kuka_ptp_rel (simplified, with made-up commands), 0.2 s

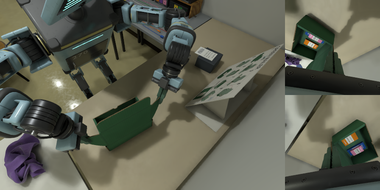R joints 149 45 -106 89 110 -80 -16, 591 -246 174, 11 18 -98, -85 53 0, 2. L joints 129 30 -82 80 104 -72 -23, 631 74 164, 14 -49 -86, 96 29 -1, 2. Torso joints 281. Base. Camera 862 -187 714, -45 34 -83, 63 77 -3

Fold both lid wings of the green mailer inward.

R: PTP_REL {A1 0.97, A2 -1.36, A3 -1.56, A4 1.07, A5 -3.72, A6 2.92, A7 15.45}
R: GRIP(0.0)
L: PTP_REL {A1 1.65, A2 0.00, A3 -2.98, A4 4.76, A5 -8.04, A6 5.33, A7 18.53}
L: GRIP(0.0)
